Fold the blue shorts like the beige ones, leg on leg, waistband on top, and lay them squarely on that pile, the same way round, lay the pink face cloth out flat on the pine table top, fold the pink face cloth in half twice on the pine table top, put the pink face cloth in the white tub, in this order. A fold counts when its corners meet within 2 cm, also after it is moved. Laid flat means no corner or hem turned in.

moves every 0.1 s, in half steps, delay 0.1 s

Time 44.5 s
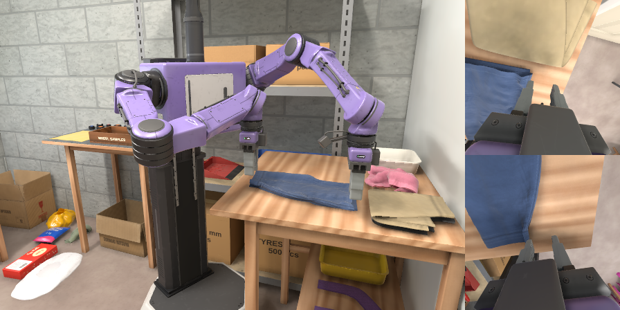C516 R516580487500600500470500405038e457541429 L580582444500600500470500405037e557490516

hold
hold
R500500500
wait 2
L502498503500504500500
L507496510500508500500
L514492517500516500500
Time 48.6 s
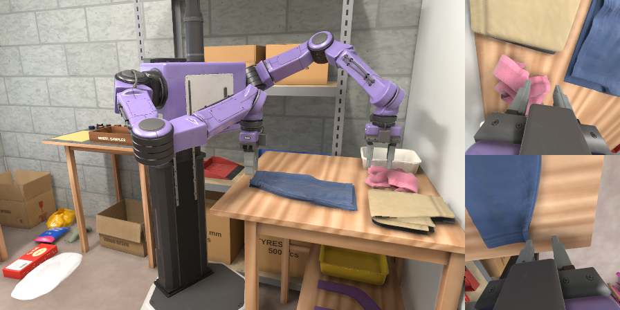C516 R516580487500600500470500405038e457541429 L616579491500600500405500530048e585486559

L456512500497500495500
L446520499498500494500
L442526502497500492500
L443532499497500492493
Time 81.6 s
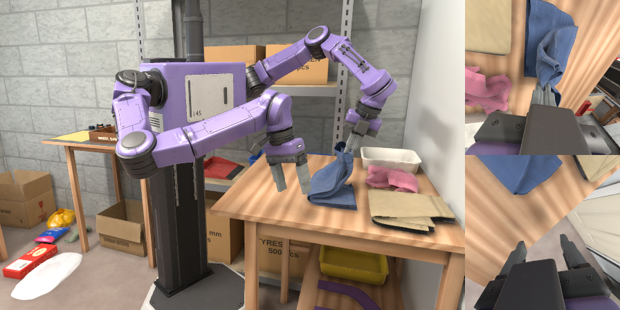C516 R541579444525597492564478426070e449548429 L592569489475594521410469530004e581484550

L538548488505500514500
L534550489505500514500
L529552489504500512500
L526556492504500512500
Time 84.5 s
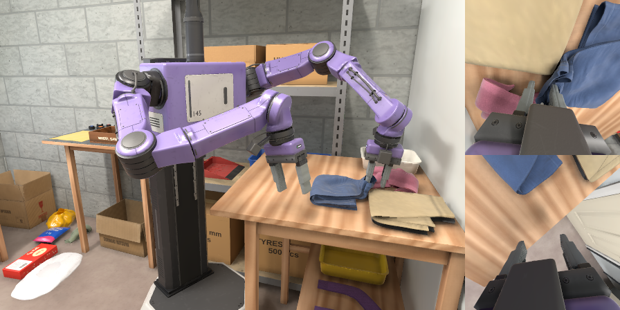C516 R541579444525597492564478426070e449548429 L610590482494599514406490531032e582495541

L508500497499500498497
L518500495500500497492
L534498489498500494500
L544492486499500491503
L548476488496500488500
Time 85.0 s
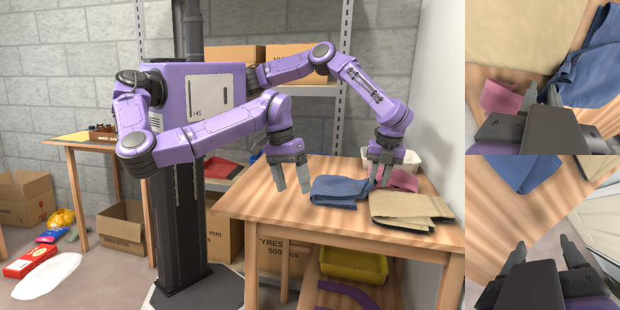C516 R541579444525597492564478426070e449548429 L613590482495599514405491531024e582496540

L543460494496500488507
L532444504496500488500
L522436511495500489504
L514434520495500489500
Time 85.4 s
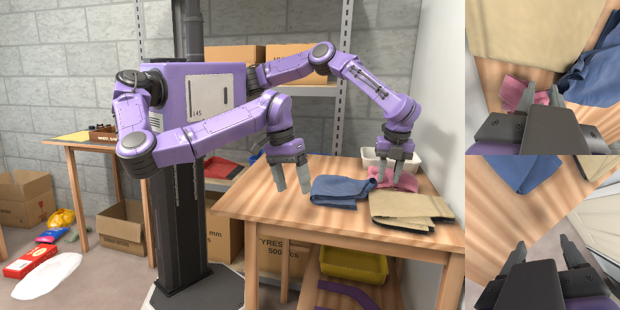C516 R541579444525597492564478426070e449548429 L619585480501599513405497531031e582495540

L510438527495500489504
L505442538496500488500e499446554
L499446547498500490503
L494450553498500490500
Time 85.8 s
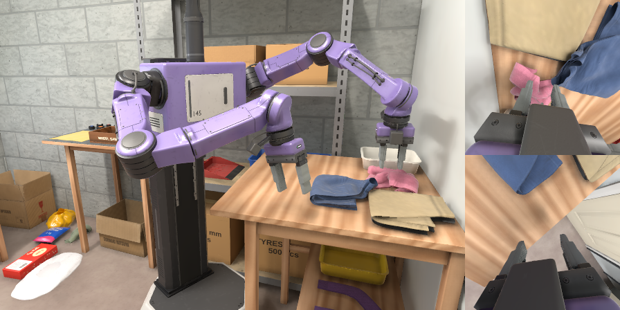C516 R541579444525597492564478426070e449548429 L621575484507599510405504531039e581487546

L489458557499500491500
L489468550498500494500
L489478540499500496500
L492488523
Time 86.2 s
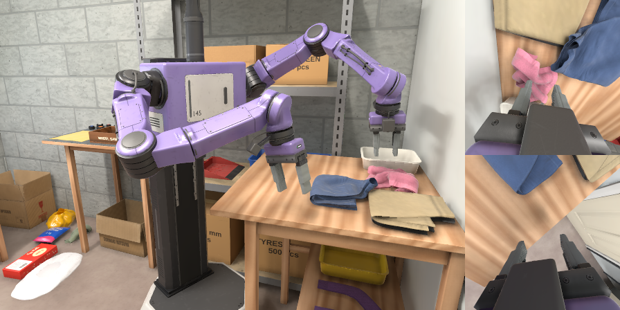C516 R541579444525597492564478426070e449548429 L620568492513599508406509531042e580479556

hold
L498498504
hold
hold
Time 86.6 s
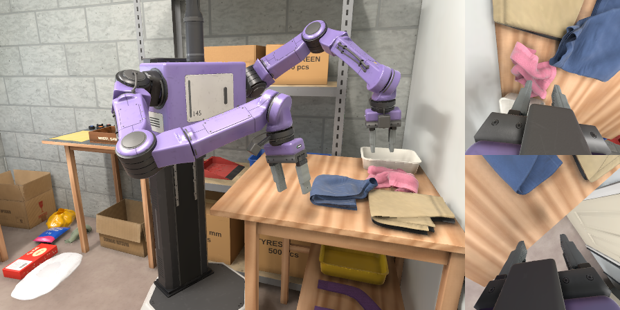C516 R541579444525597492564478426070e449548429 L619567495513599508406510531042e580477560

B501500501
B505500511
B513500528
R503500500 L503502500 B522501547
R508502501 L507504503 B527501557
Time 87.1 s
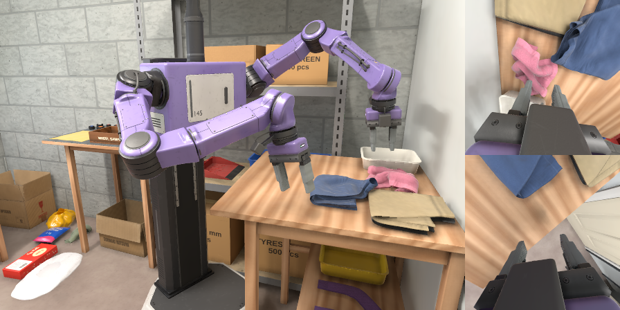C516 R545578445525596493566477428070e454548427 L621566499514599509405511528042e581477562

B527501557
B522501547
B514501531
R493496500 L493494500
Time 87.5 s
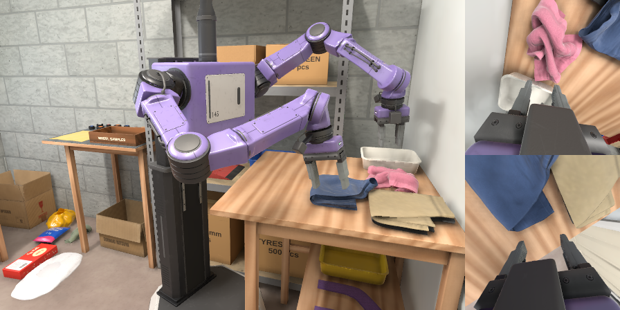C516 R569579452525597497576478439070e480548420 L636567517511599511401510513042e584477573

L493496497
R495498496
hold
hold
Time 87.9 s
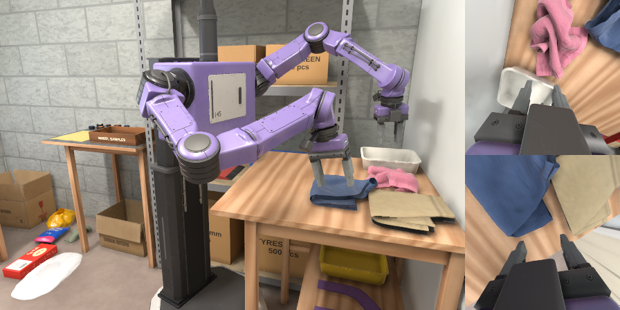C516 R570578453526597497577477441070e484548419 L636567519511599511401510511042e585477574

hold
R498500501
hold
hold
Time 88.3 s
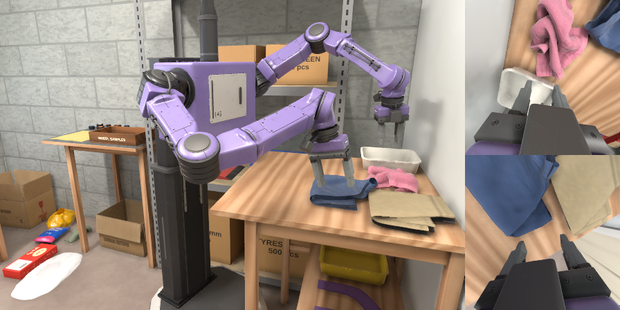C516 R570579453526597497577478441070e483548419 L636567519511599511401510511042e585477574

hold
R500502503500498500500 L490502490500502500503
R497502510501496502500 L478504479498506501504
R494504516501494502500 L456510458496512501500
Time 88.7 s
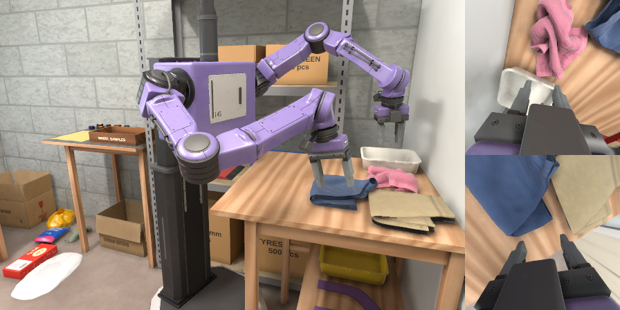C516 R570579453526597497578478441070e483548419 L636567519511599511401510512046e584476573

R492506523504490502497 L437514442494516502500
R492508530504488502500 L420520432492520503500
R490512534505486504500 L406522429492524503503e494494477
R488512538505486504500 L398524435491526504500
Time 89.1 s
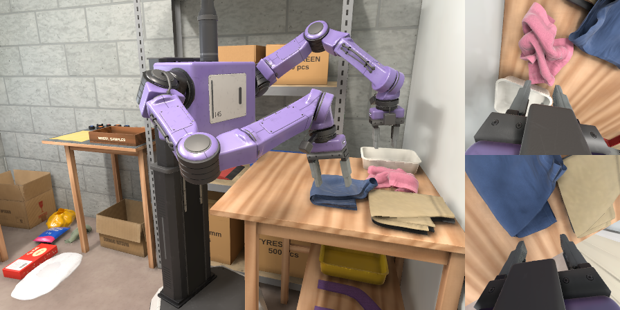C516 R569579456525597500580479444070e483548419 L628569511511599508402510518046e584475571

R488512538505484504500 L393526446491526504500
R489510540504484502496e501514509 L391526460489522505500
R488510538504484502496e505514511 L388526469488516504505
R488512538505484504500e505514511 L383528480485510503500
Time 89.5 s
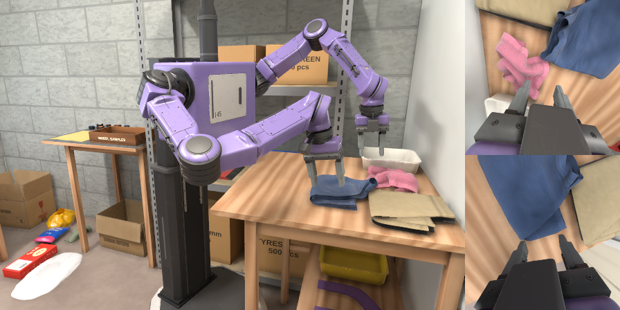C516 R568581462523597504585482450064e484549420 L612573502510599502405509531049e582474568

R488512538503484505500e505512511 L380528487482506503500
R488512538503486505500 L379530495482504503500
R488510538505486504500 L379532502481502504505
R489510537505486504500 L389538512481502504500e480478497
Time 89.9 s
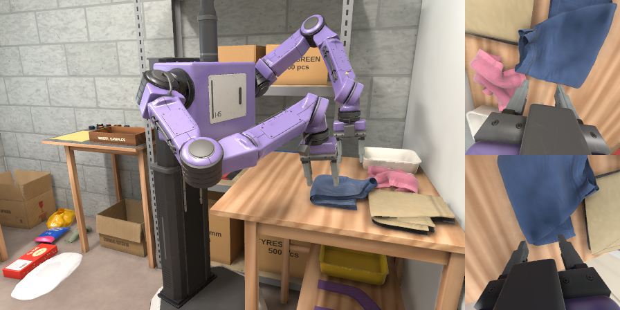C516 R566583467520598508589485457063e485551422 L594577499509599493407511534054e580471568

R490510534504486502497 L401538519480502507500
R492508527504488502500 L423536523483502507500
R495506521 L443528520487502506500
R498504511501496502500 L466518514
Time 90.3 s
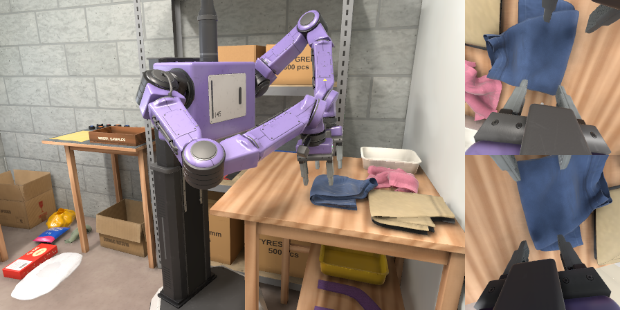C516 R564585473518598511592487464060e486553423 L578583501507598483407513534059e577467567

R498502504 L481508508497502502500
hold
hold
hold
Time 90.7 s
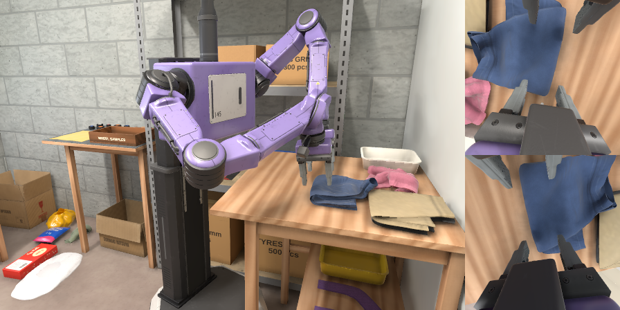C516 R564585474517598512593488465060e486553423 L574585503505598479407512534059e576466567

R500504500 L500504500
R500510500 L500510500
R500520500 L500520500
R500528500e491520509 L500528500
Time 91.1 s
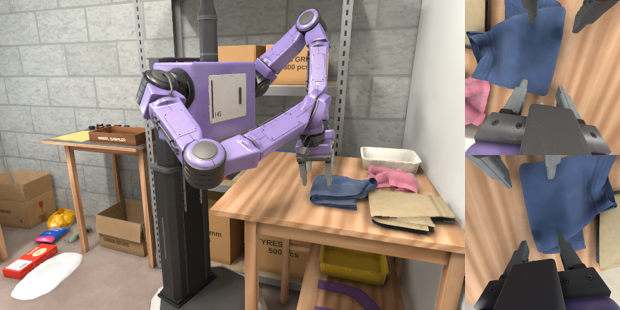C516 R564586474517598512593488465060e486553424 L574586503505598479407512534059e576466566

R500534500 L500536500
R498538501 L502538499
R500538500 L502540499
R498538501 L500538500
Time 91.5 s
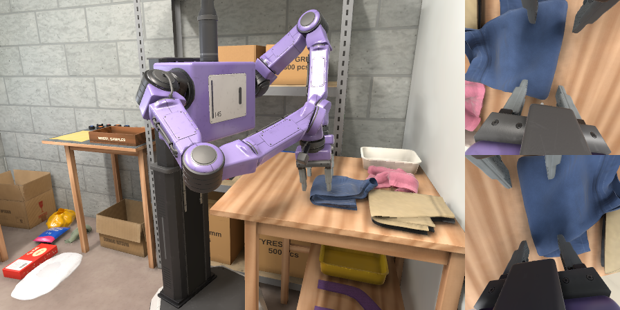C516 R564590474517598512593488465060e485556425 L574591503505598480407512535059e576468561

R500532500 L498530501
R500524500e493516507 L498522501
R500514500 L500512500
hold
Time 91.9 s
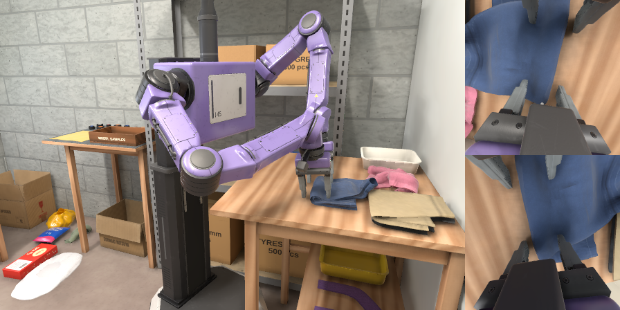C516 R564596474517598512593488465060e483558426 L574596503505598479407512535059e576469556

hold
hold
R503506500 L504506499
R506506498499500498494 L506506498499500498495e500502493
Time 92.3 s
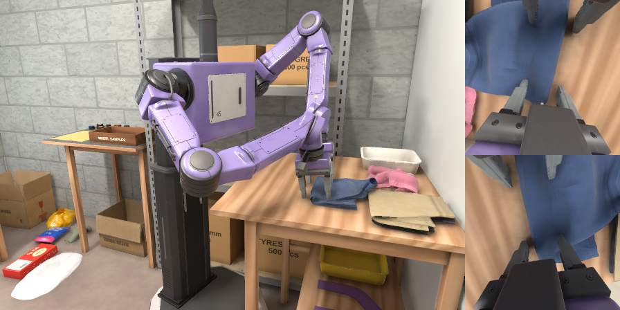C516 R564596474517598512593488465060e483559426 L574596503505598479407512535059e576469556

R508506497499500496500 L509506496498500497500e496500488
R512506496498500494493 L515506494498500494493e490496483
R514506495498500494500 L518506495497500492500e485494479
R515506494497500492493 L517506493496500491492
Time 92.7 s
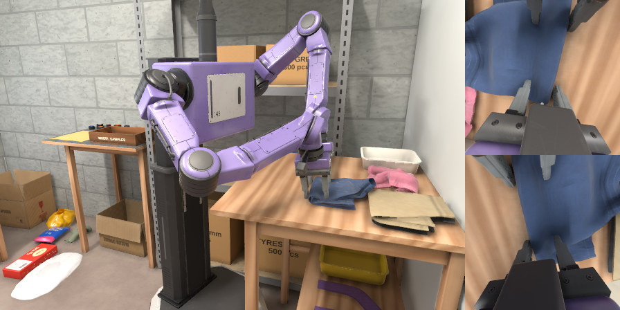C516 R564596474519598511593486466047e483559426 L574596503506598479407513535048e576469555

R518506495498500490500 L521506492496500488500
R518506495498500490492 L523506491495500486492e489498481
R518506495496500488500 L525506490495500486500e499504491
R515506494496500488494 L522506489495500486493e510510503
